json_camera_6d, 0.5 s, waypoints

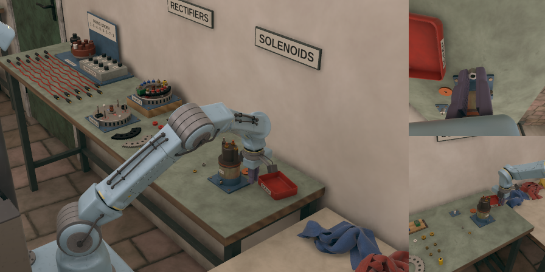R 155 140 1820, 1 88 47, -67 36 -65, 11. Camera 1080, -1 -88 -48
{"arm": {"position": [0.155, 0.140, 1.820], "rotation": [0.745, 0.310, -0.591, -0.667, 0.360, -0.653], "gripper": 0.011}}

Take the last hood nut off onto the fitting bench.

{"arm": {"position": [0.161, 0.200, 1.843], "rotation": [0.559, 0.388, -0.733, -0.829, 0.275, -0.487], "gripper": 0.007}}
